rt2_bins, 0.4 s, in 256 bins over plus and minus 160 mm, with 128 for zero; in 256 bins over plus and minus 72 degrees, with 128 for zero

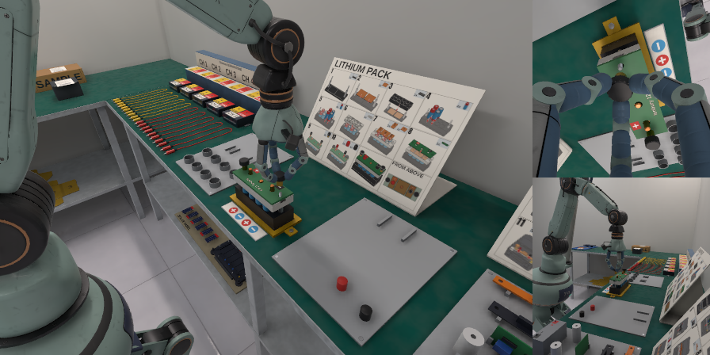R 400 -85 140, 0 0 -100, -59 81 0, 19, tips 0 -19 146, 14 8 146, -15 8 146. Base. Camera 73 -491 490, 48 67 -57, 79 -62 -5

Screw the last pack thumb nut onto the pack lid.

0 128 127 117 128 128 128 247 128 128 128 128 128 128 128 128 128 128 128 128
